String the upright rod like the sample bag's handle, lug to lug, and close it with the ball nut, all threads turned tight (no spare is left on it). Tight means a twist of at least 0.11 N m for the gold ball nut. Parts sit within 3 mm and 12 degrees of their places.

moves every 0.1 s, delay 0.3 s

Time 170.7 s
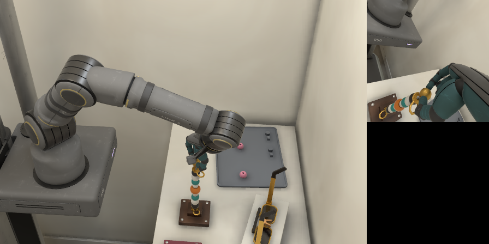C540 R508703450500600500457500590008t515524591i515552591m506538553e448639446

R500501500500526500500
R501500500500538500500
R501500499500552500500
R501500499500563500500
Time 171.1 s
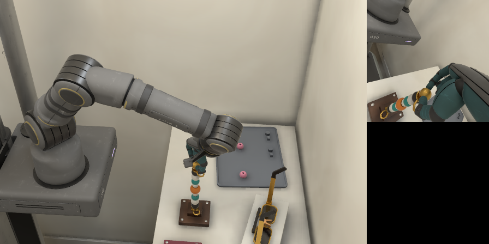C540 R508705451500600500468500595008t515524591i515552591m506538553e446638446

R501500498500569500500
R501500498500572499500t501506497
R501500498500573499500t501507497i501494498
R500500498500573499500t501508496
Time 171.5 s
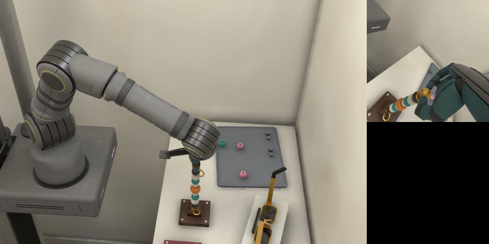C540 R508705451500600499519501598008t515524591i515552591m506538553e439633450

R500500497500573500500t501509496i501493497
R499500497500573500500t501510496i501491496
R500500497500571499500e476500553
R500499498500569499500
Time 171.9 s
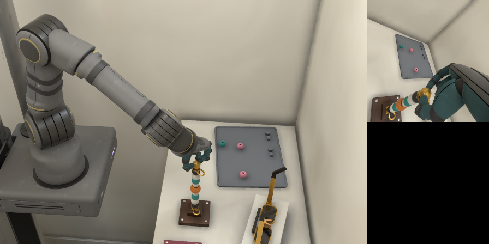C540 R508705450499600499588501547008t515525591i515553592m506538553e424625468

R501498499499569498500e502516576
R501498499499571499500
R500500499499573499500e536552604
R499504498500574500500
